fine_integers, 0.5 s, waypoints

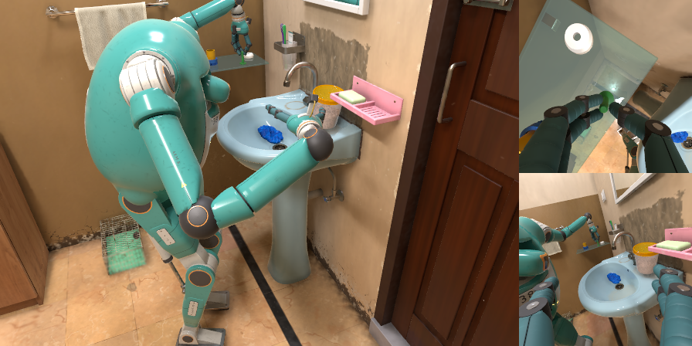R 387 -102 1023, -13 99 -7, 97 11 -21, 126, tips 0 -75 146, 12 74 147, -12 74 147. L 199 719 988, 5 17 -98, 79 -61 -7, 7, tips 0 13 145, 12 -12 146, -12 -10 147. Base. Camera 310 -1084 1434, -3 85 -53, 100 1 -4
38713,-10187,102302,-12727,-11674,-9295,12610,0,-7489,14558,1151,7364,14674,-1152,7364,14674,19920,71946,98792,-26943,-13216,-1846,730,0,1334,14503,1151,-1162,14644,-1152,-1049,14674,0,0,0

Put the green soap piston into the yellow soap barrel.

38718,-10196,102329,-12728,-11675,-9296,12610,0,-7487,14559,1152,7361,14675,-1151,7361,14675,19901,71920,98824,-26947,-13218,-1847,246,0,1164,14432,1152,-932,14577,-1151,-726,14604,-4,1,0
